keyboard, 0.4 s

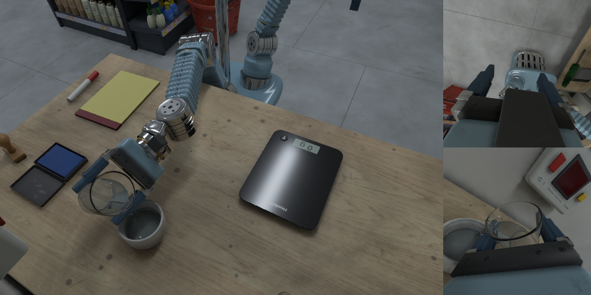R -250 470 257, -58 10 -81, -58 -75 32, 81. L 462 530 1077, 0 100 0, -49 0 -87, 94. Camera 1471, -4 78 62, 100 6 0

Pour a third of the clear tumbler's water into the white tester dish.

R> d2 r13 w10 k6 l13 x10
